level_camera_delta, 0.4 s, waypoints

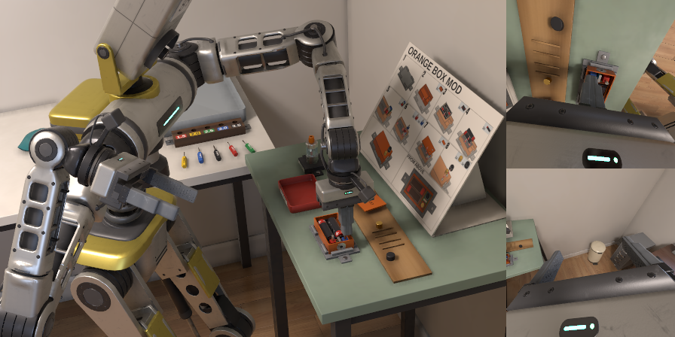R -167 658 953, 89 37 -28, -12 -39 -91, 110. L 111 1016 1331, 1 100 -2, -97 1 -23, 0. Base. Camera 1910, -5 54 84, 100 9 0

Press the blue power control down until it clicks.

R503501499500500500500 L498516503501500501500 B500500499
